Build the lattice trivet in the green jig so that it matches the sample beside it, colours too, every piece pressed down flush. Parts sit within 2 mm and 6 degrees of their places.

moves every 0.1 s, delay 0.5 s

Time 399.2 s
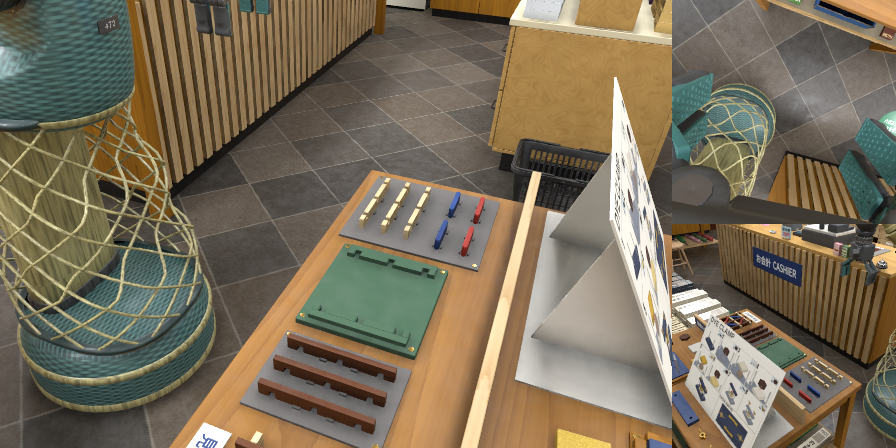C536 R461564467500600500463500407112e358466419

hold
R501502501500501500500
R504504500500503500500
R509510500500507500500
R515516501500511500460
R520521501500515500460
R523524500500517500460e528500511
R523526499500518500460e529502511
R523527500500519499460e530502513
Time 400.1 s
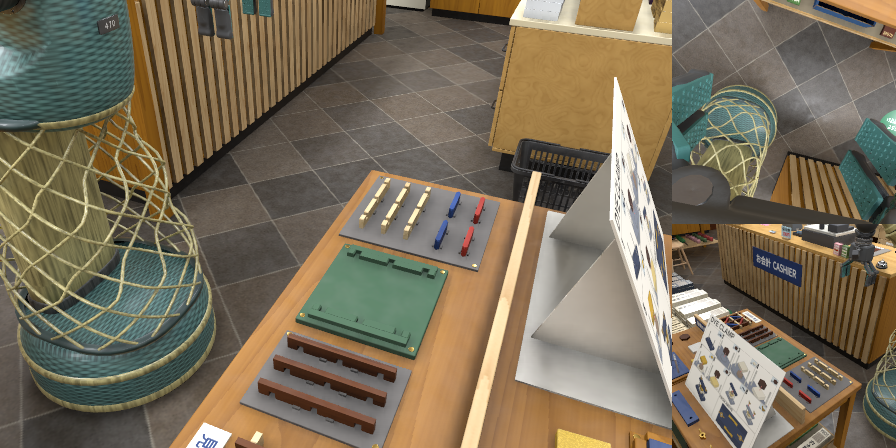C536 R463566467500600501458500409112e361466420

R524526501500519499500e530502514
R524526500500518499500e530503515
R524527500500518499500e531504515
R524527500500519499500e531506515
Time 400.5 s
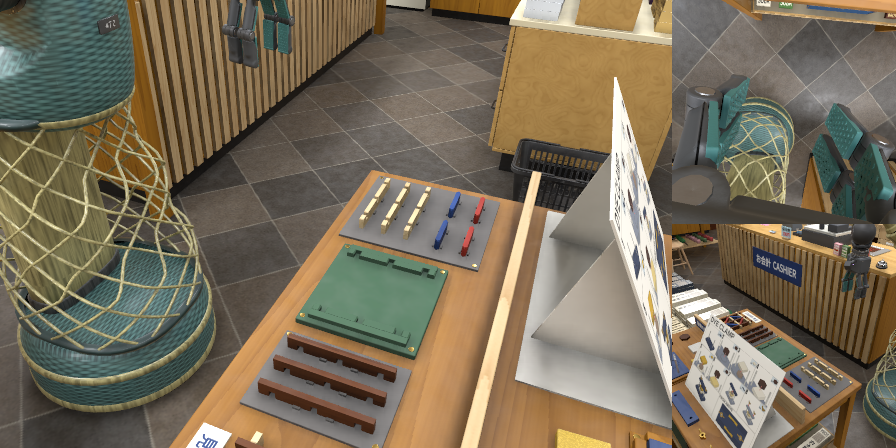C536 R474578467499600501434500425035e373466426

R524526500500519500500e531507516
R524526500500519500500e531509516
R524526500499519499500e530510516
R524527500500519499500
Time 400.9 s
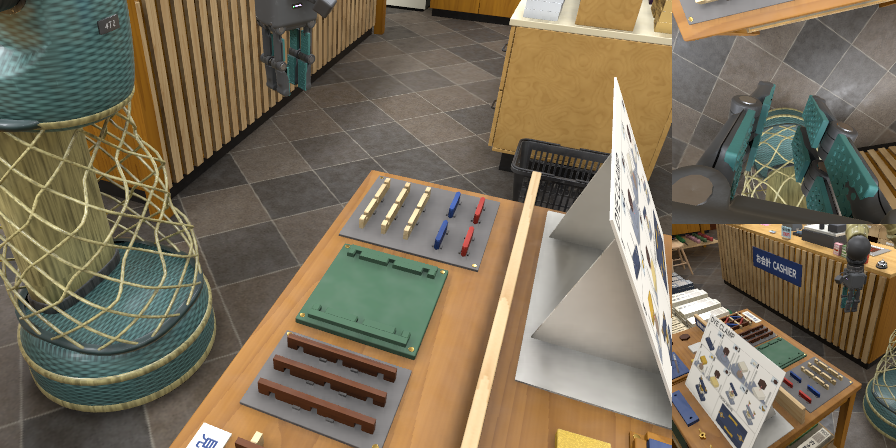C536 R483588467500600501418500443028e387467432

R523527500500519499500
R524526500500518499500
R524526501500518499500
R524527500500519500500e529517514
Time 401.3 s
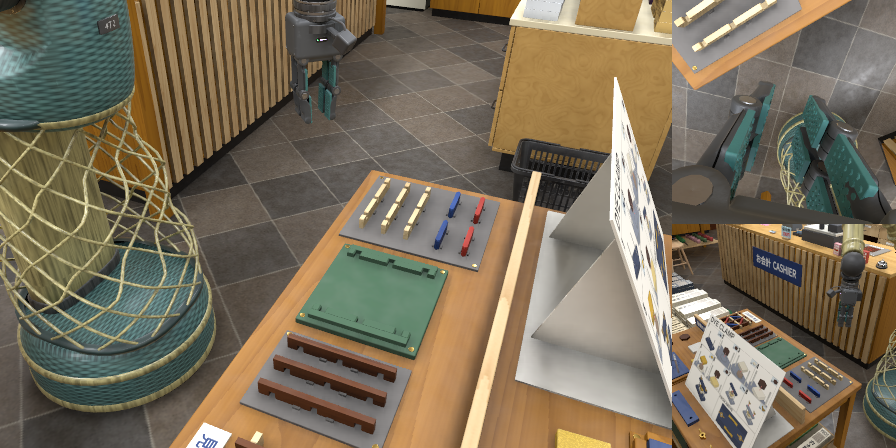C536 R494600467500600500405500469028e400471439

R524526500500519500500e527518513
R524527500500519499500e527519515
R522526500500518499500e525519515
R520523501499516499500e522518513
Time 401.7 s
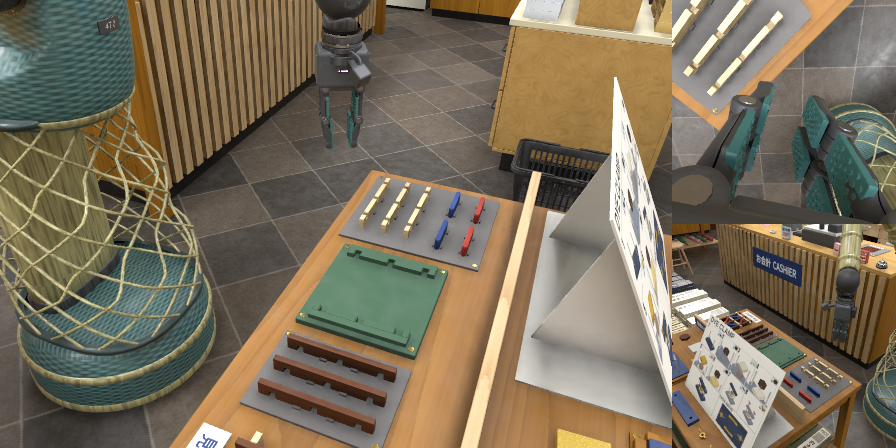C536 R504612467500600501400500497028e413477446

R517518500499513499500e517515510
R511512500500509499500e512510507
R506506500
R502502501500502500500
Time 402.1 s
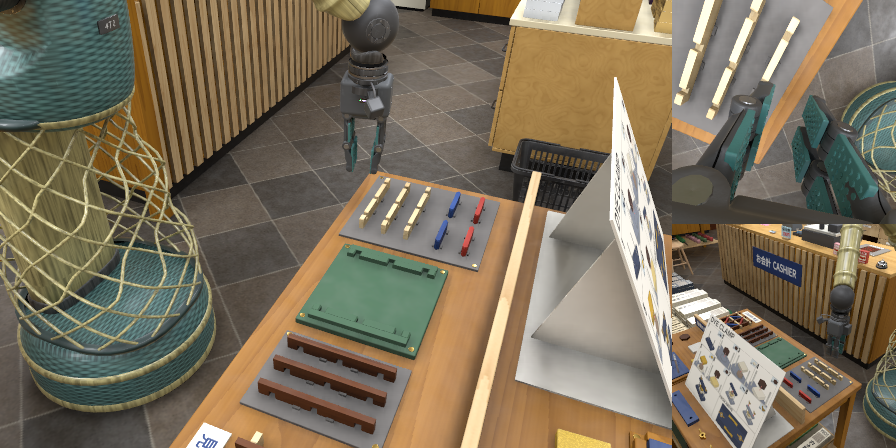C536 R514624466500600501403500525028e425486452

hold
hold
hold
hold
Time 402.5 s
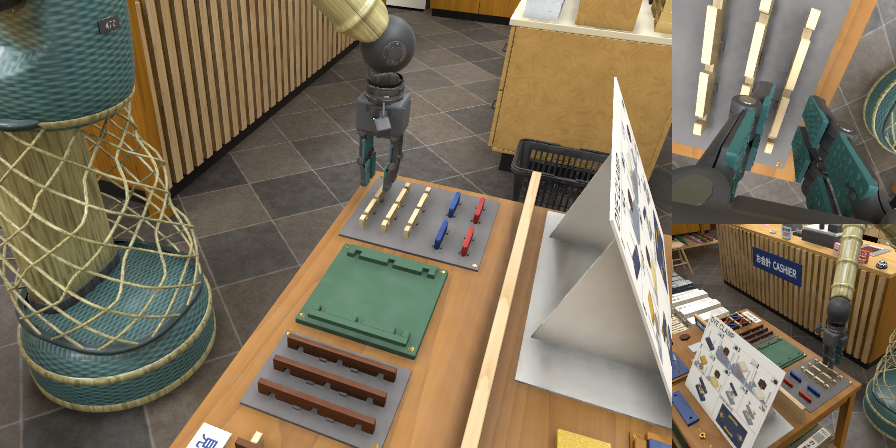C536 R520630466500600501408500539028e431491455

R498505497
R497512494
R496519493500499500500
R496522494
R497516497
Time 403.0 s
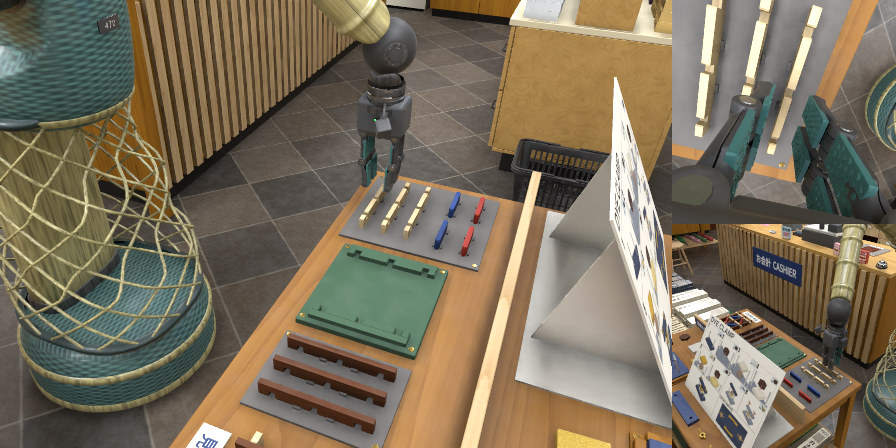C536 R520630466500600500408500540028e431491456

R500508499
hold
hold
R500500501500500500472
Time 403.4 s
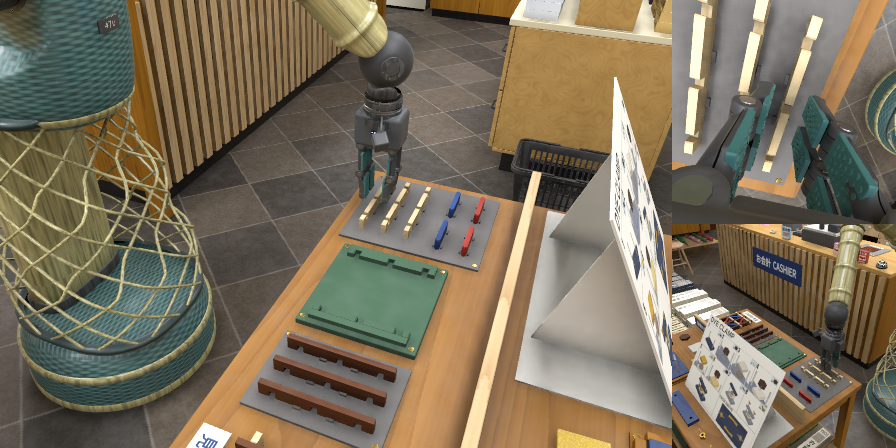C536 R518637464500600501408500539028e433495454

hold
hold
hold
hold
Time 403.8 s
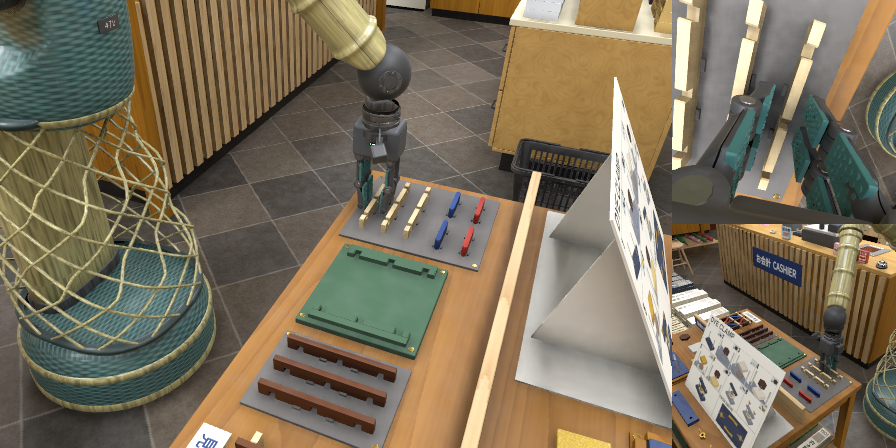C536 R518639463500600500408500539028e434496454

hold
R500496500
R499491500
R499483499e492491497
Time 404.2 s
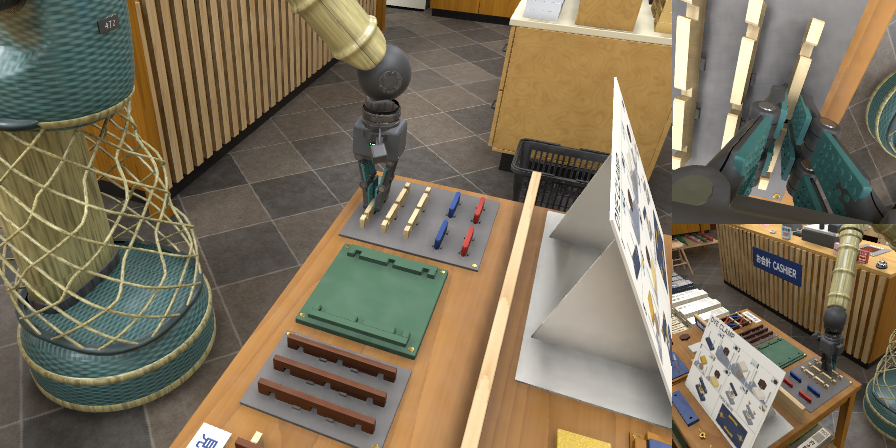C536 R518639464500600500408500539007e434496455

R499478498e489488495
R497479490e488489492
R494485481e488493488
R491493469e486497481
R488498459e485501476
R487502453e484504472
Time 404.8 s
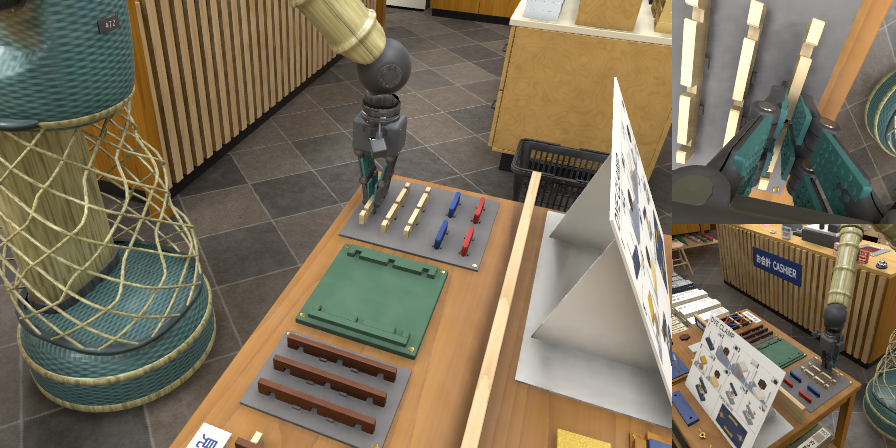C536 R518634463501600500408500539007e431492454

R486502451e483505472
R485502449e482506471
R485502451e482506473
R487502456e485506477
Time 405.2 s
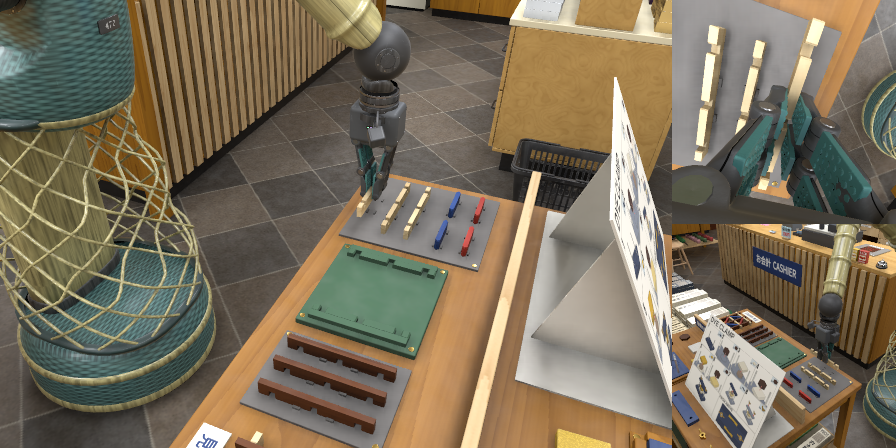C536 R515629453500600501408500539007e425490446

R490502463e487506482
R493501474
R495500486
R498499494
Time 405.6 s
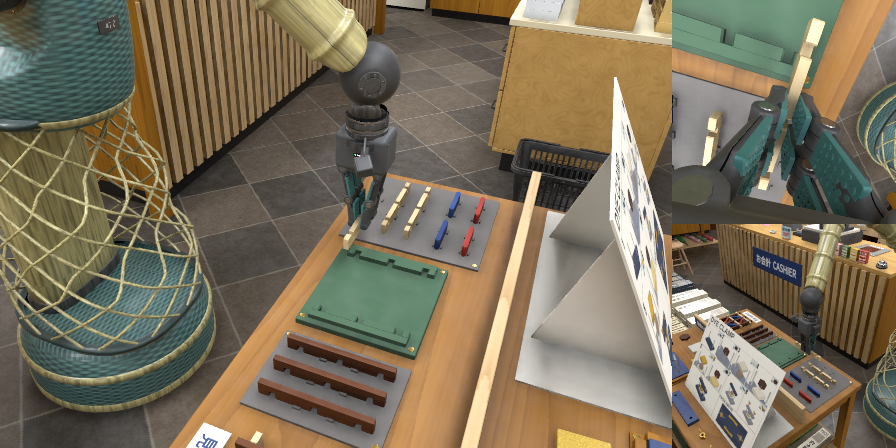C536 R508630429500600501408500539007e417493433

hold
hold
hold
R499501498
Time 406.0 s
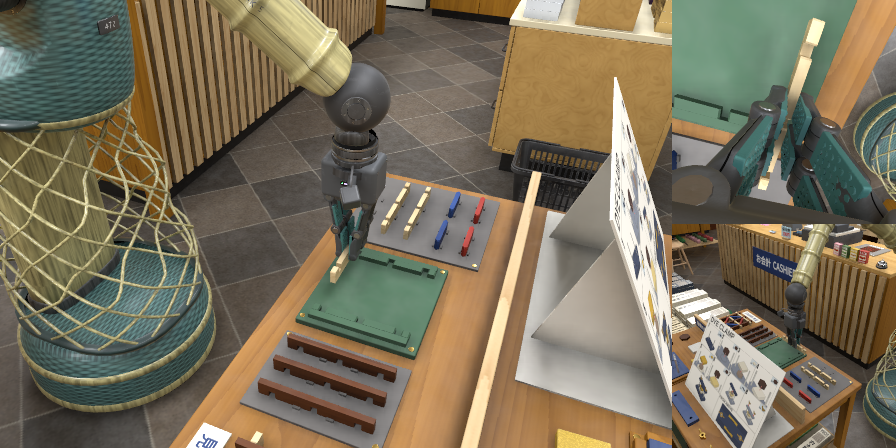C536 R505631417500600501408500539007e413495427

R498502495501501499500
R496505491502501499500
R494508488503500499500
R494509488503500499500
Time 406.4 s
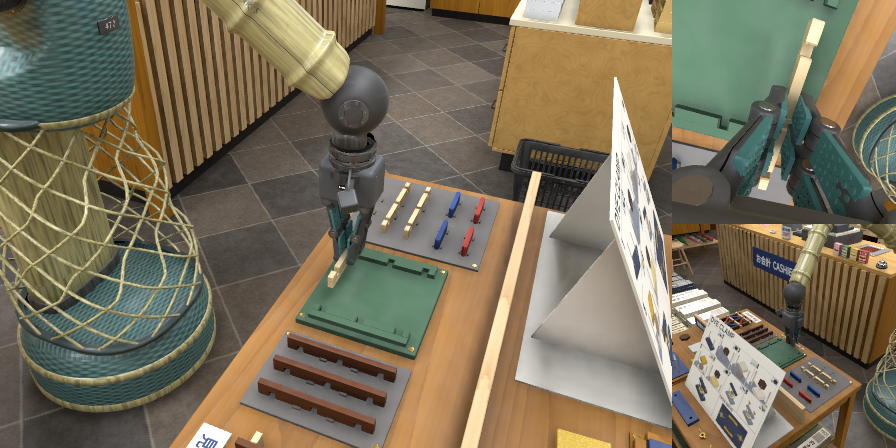C536 R505631416500600501408500539007e413495427

R495508490502500499500
R497507495
R498506498
R500505500498500500500
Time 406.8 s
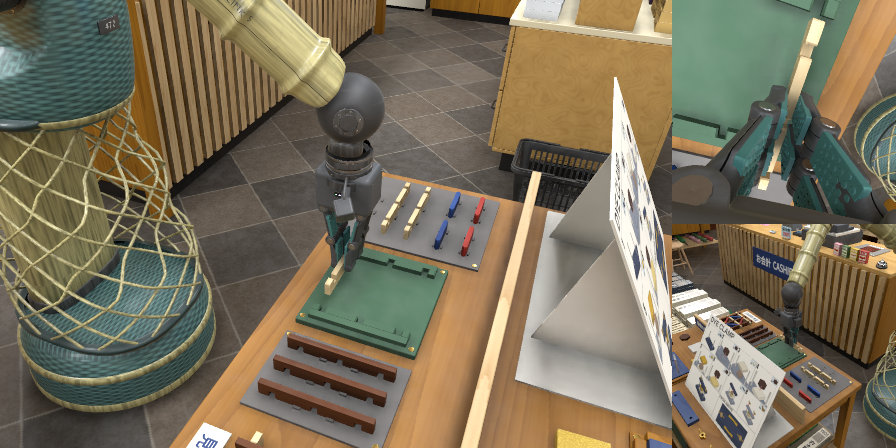C536 R503634412502600504408500539007e411498423

R500505501497500501500e506500505
R501504501497500501500e507500506
R501503501497500501500e506499506
hold
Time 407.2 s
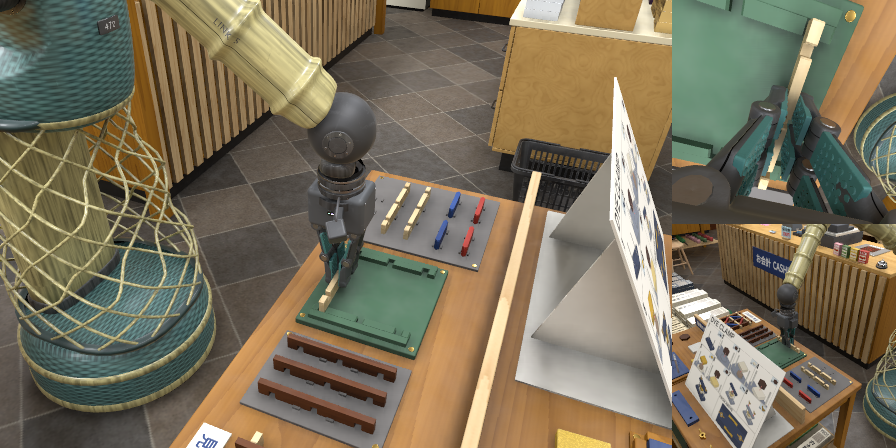C536 R501636409502600505408500539007e410500420

hold
hold
R500501501500500500510
hold
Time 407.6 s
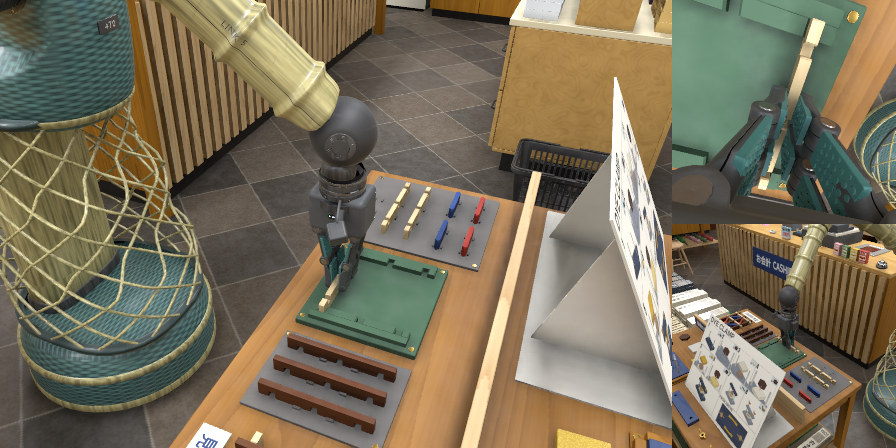C536 R502638410501600501408500539007e412500423

hold
R500499500
hold
hold
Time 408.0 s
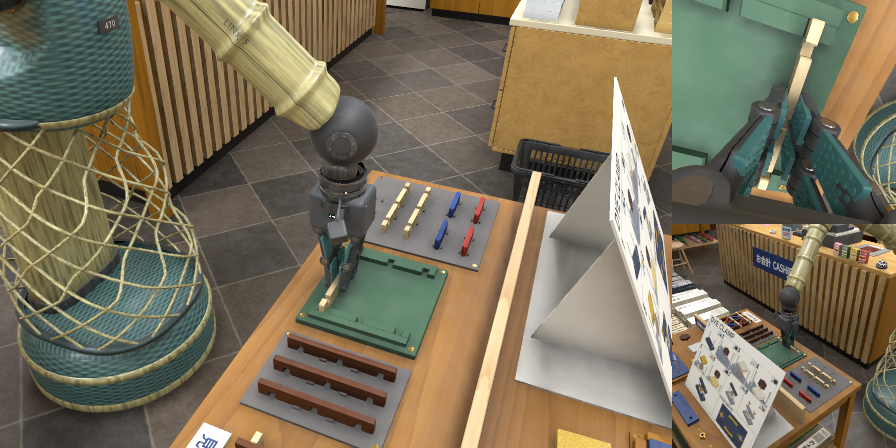C536 R502638410501600501408500539008e412500423

hold
R500495501
R500490501
R501483503
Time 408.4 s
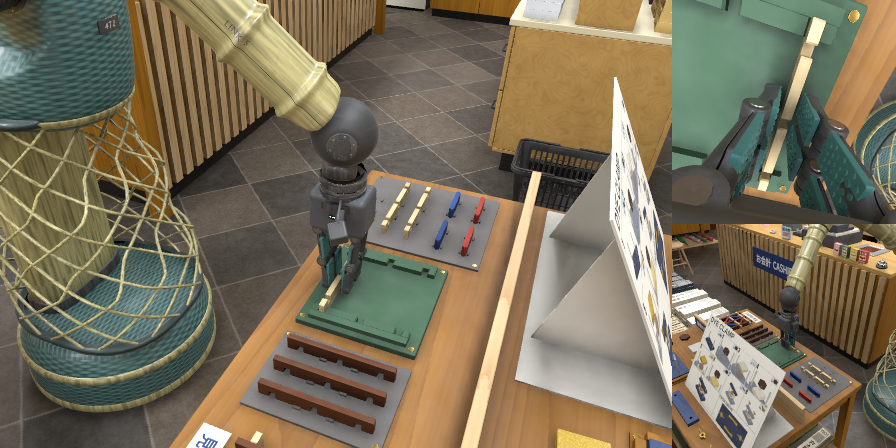C536 R502638410501600501408500539017e412500423

R503479506500500500510
R507483514
R512490523
R518496534e516497518
R522500543e521500522
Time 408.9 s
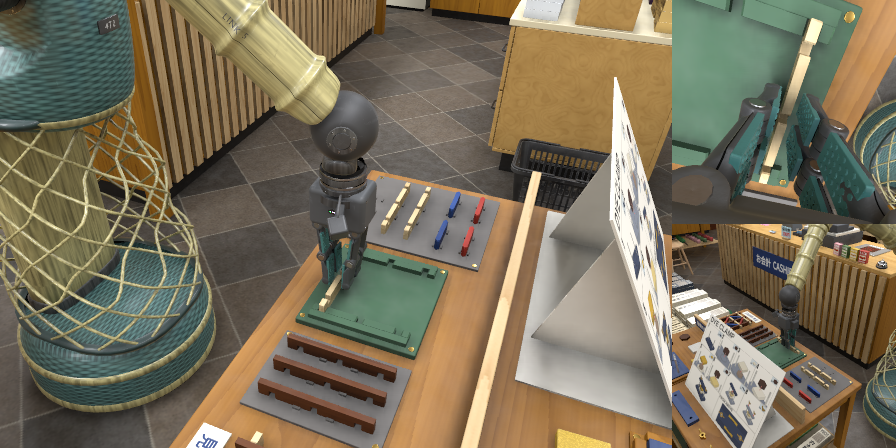C536 R502634410501600501408500539017e411498423

R523502547e523501525
R524502547e523502526
R524501547e523503527
R524502548e523504528
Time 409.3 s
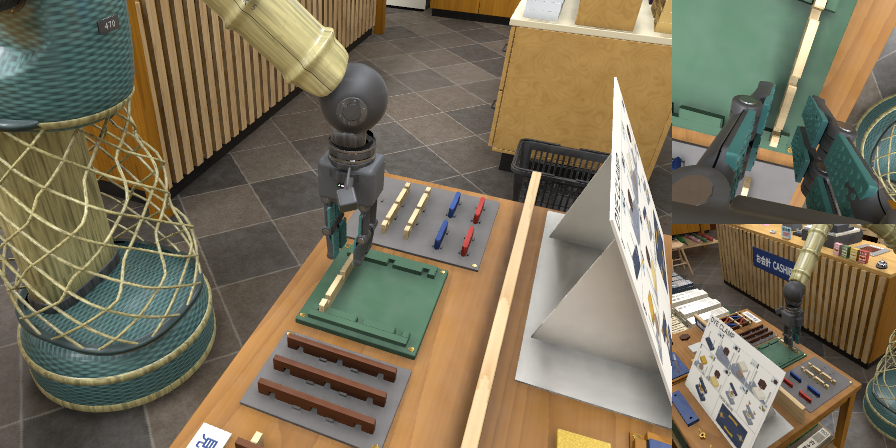C536 R507629420501600501408500539027e414494429

R523502546e521504527
R522502544e520505526
R518501536e516505522
R513501526e511504516
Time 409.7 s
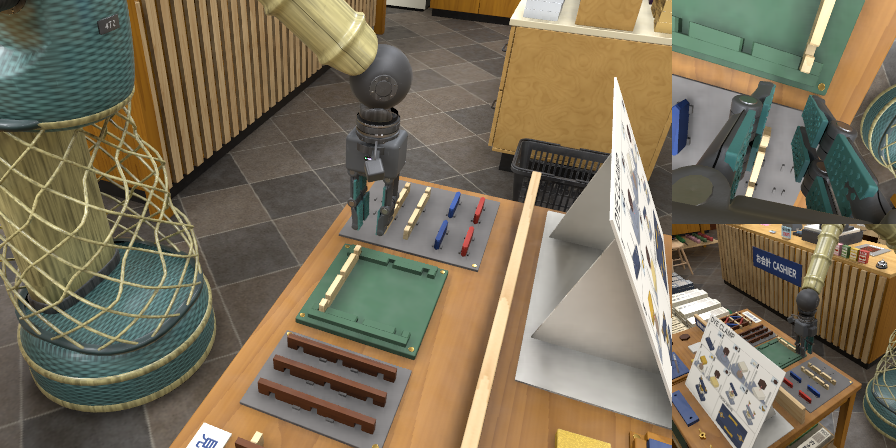C536 R518630442500600500408500539027e424495441

R508500515e506503508
R503500507
hold
hold
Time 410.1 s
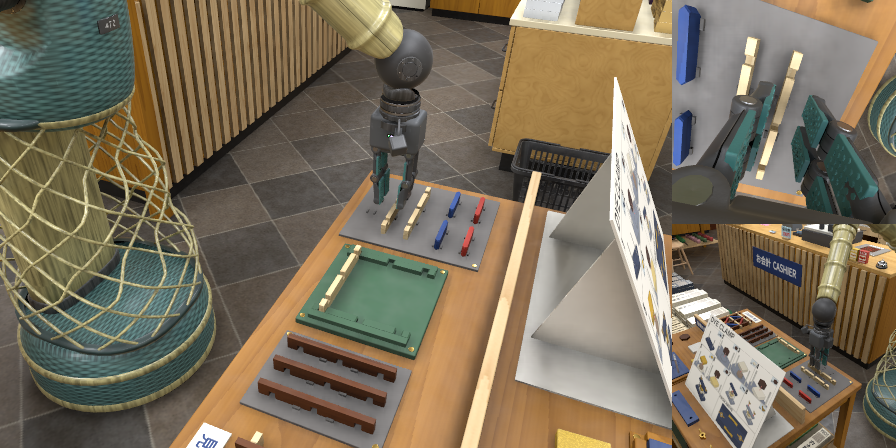C536 R526631458500600500408500539027e433497452

hold
R500504498
R499509495
R498515494
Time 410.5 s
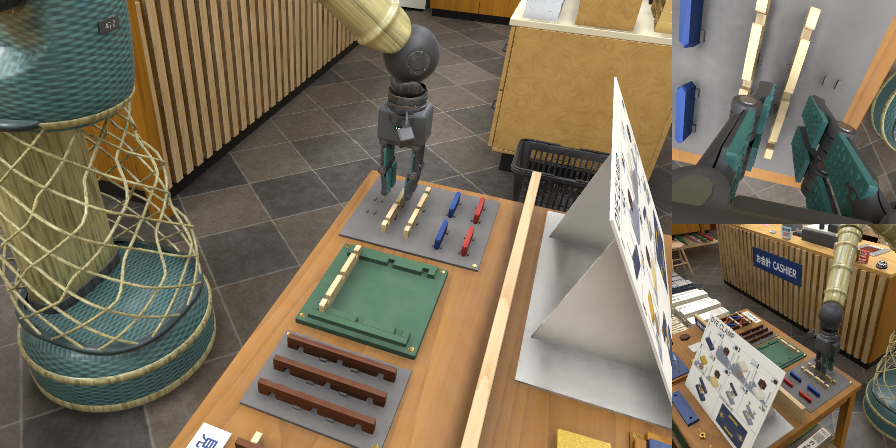C536 R528631462501600500408500539027e435498455

R498518494
R498514497
R499508499
hold
hold
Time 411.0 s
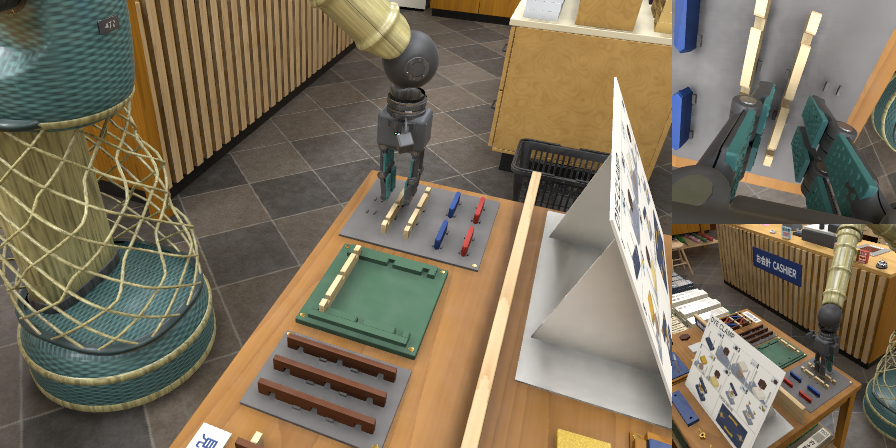C536 R528635460501600501408500539027e435500454

R500500500500500500472
R500500500
hold
hold
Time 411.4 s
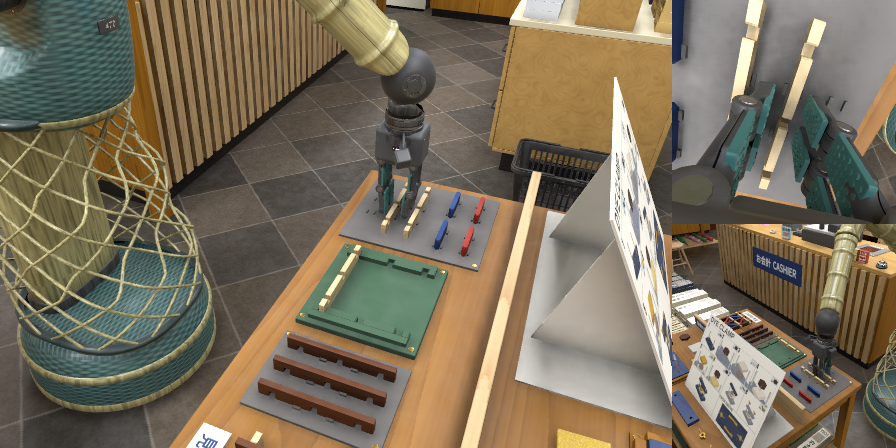C536 R527639460501600501408500539027e437502453

hold
hold
hold
hold
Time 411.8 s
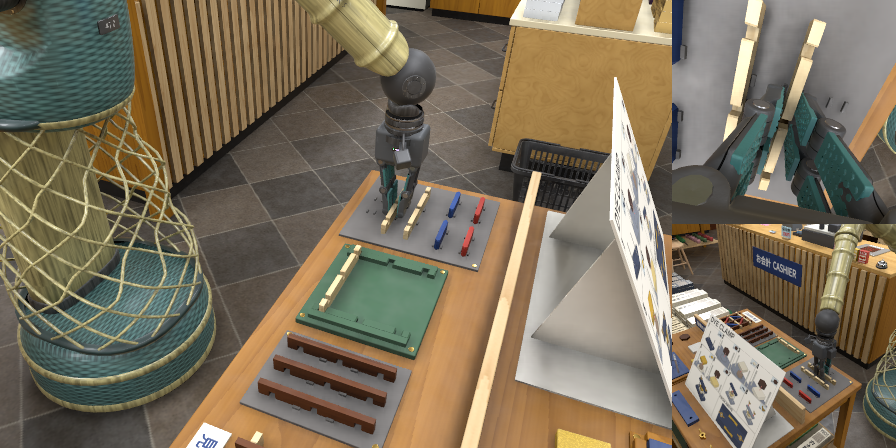C536 R527639459501600501408500539007e437502453

R500496501
R500491500
R500483500
R499478498e491488496
R497480490e490490492
R495485481e490494488
R494493468e488499481
R491499458e488504476
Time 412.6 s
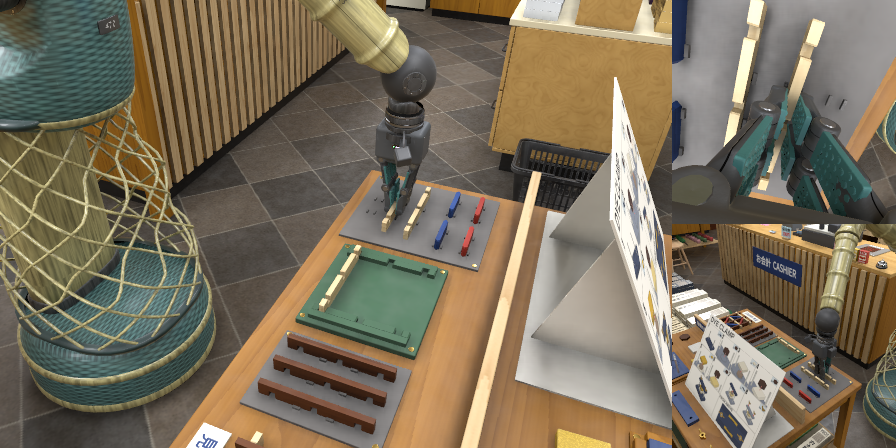C536 R528637459501600501408500539007e435500454

R490502452e487507473
R489502449e486508473
R489502449e486509473
R489501450e487509475
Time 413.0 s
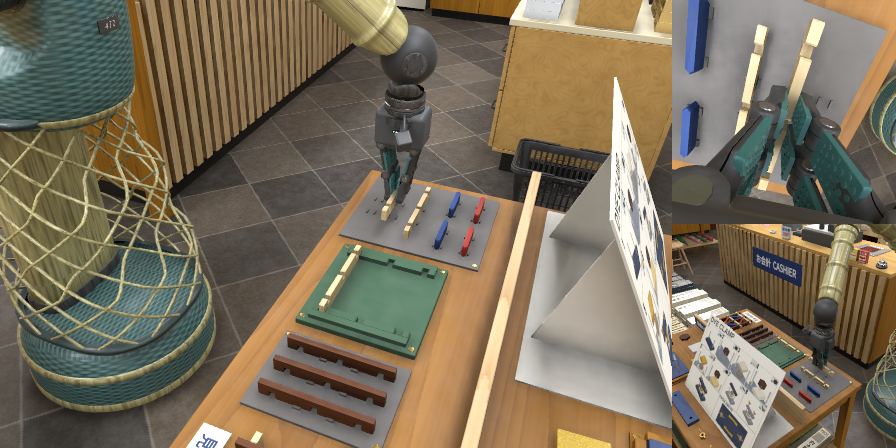C536 R526629454501600501408500539007e431497448

R490501454e488509478
R492502461e490509482
R494501472e493507487
R497500484
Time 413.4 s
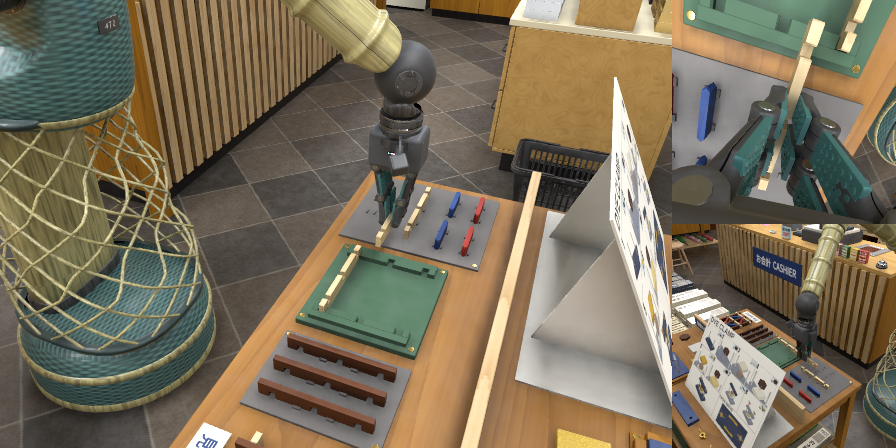C536 R522630432501600501408500539007e424500436

R498500494
hold
hold
hold
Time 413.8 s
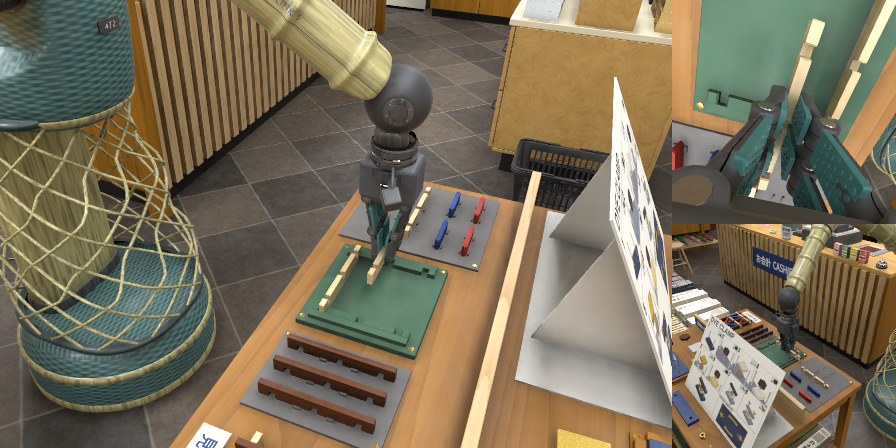C536 R518631413501600501408500539007e420504428

hold
hold
R501499501
hold
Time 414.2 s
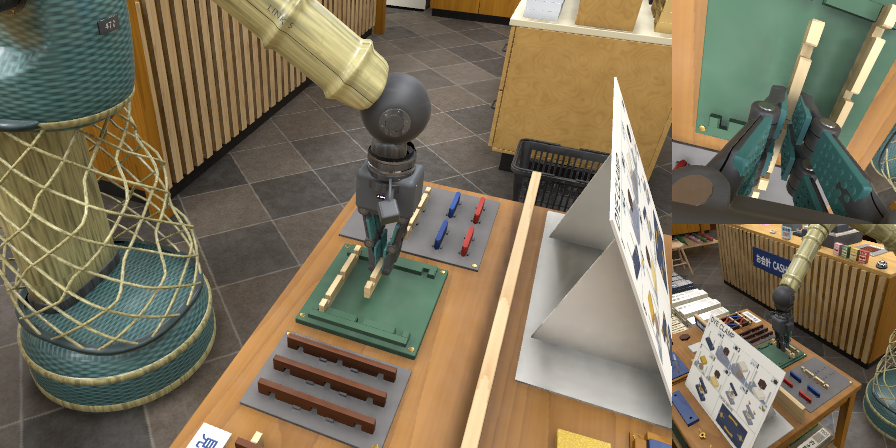C536 R517631411501600501408500539007e419504427

R500499501
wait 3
R499501498
R498503496501500500500
R496506491502500499500
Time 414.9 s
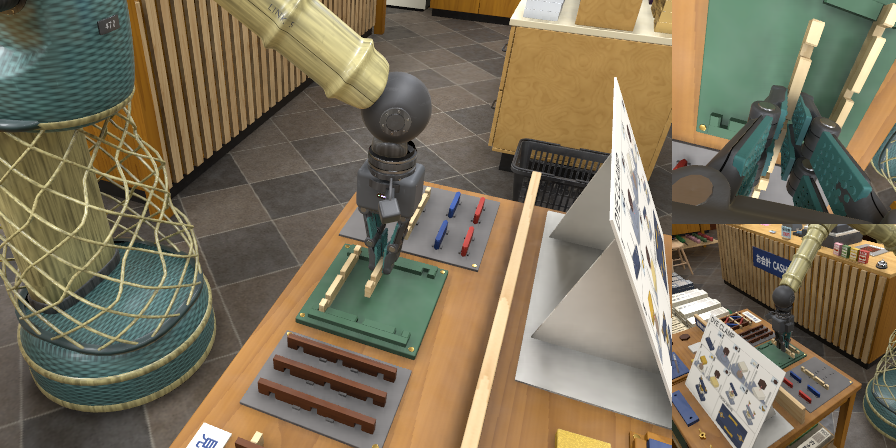C536 R517631411501600501408500539007e419504427

R494508487503500498500
R494508487
R495507490502500499500
R497507494
R498507497
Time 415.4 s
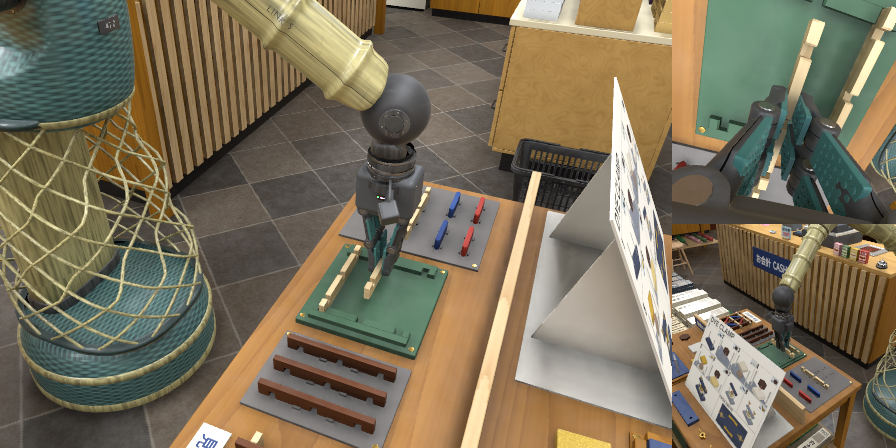C536 R517632410501600502408500539007e419506425

R499505499498500501500
R500504501497500501500
R501504502497500501500
R501503501497500501500
